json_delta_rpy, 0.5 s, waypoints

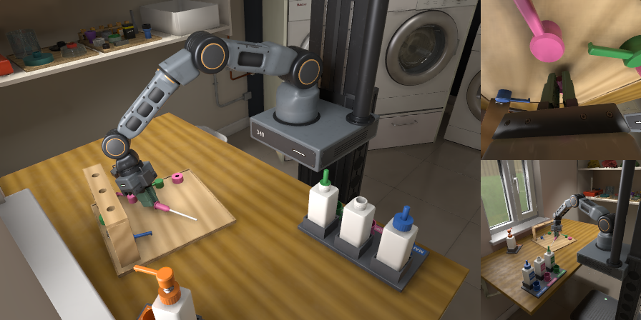R 597 -69 31, -14 31 -94, -91 -42 0, 9. Base. Camera 849 693 647, -51 -66 -55, -77 64 -5

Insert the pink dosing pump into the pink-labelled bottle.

{"arm": {"position": {"x": -16.6, "y": 26.9, "z": 40.0}, "rotation": {"roll": 0.0, "pitch": -0.1, "yaw": 0.0}, "grip": 0.07}, "base": {"forward": 0.6, "left": 0.0, "turn_left": 0.0}}
